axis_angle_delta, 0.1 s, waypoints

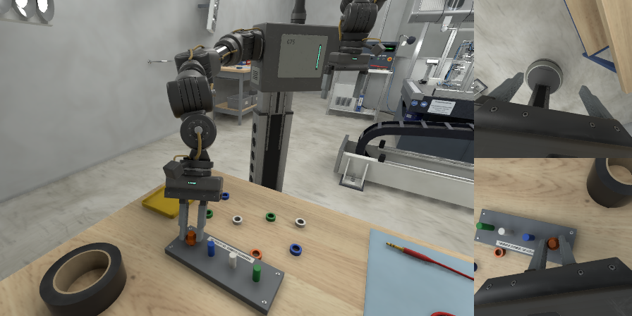R 735 -532 40, 46 -16 -88, -34 -94 -1, 24. L 457 -26 257, 0 0 -100, 0 -100 0, 110. Camera 1084 -534 390, -86 23 -45, 25 97 3

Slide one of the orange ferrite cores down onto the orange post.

right position: -0.1 0.0 -1.0; rotation: -0.24 0.71 0.66 0.7; gripper: 1.5
left position: 0.0 0.0 0.0
